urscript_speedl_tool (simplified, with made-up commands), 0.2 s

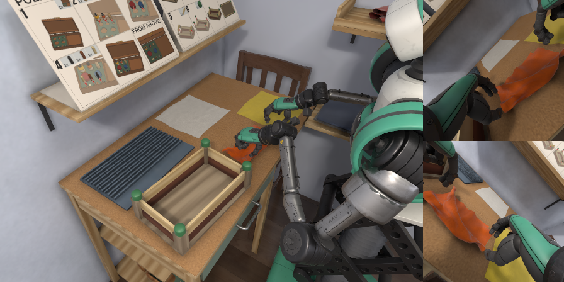R 256 716 956, -18 97 13, -90 -22 39, 36, tips 15 21 124, 24 72 125, 6 72 125, -10 40 66, -21 39 59. L 128 718 789, -15 98 10, 67 18 -72, 35, tips 15 -22 124, 24 -72 125, 6 -72 125, -10 -40 66, -21 -39 59. Base. Camera 1585, 0 65 76, 100 0 0

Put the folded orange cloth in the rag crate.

right: speedl(in_tool([0.015, -0.007, 0.046, -0.37, -0.09, 0.00]), a=5)
right: rq_move(160)
right: set_thumb([0.000, 0.000, 0.000])
right: set_index([0.000, 0.000, 0.000])
right: set_middle([0.000, 0.000, 0.000])
right: set_ring([0.000, 0.000, 0.000])
right: set_little([0.000, 0.000, 0.000])
left: speedl(in_tool([0.006, 0.008, 0.049, 0.36, -0.08, 0.03]), a=5)
left: rq_move(161)
left: set_thumb([0.000, 0.000, 0.000])
left: set_index([0.000, 0.000, 0.000])
left: set_middle([0.000, 0.000, 0.000])
left: set_ring([0.000, 0.000, 0.000])
left: set_little([0.000, 0.000, 0.000])
set_base([0.000, 0.000, 0.00])
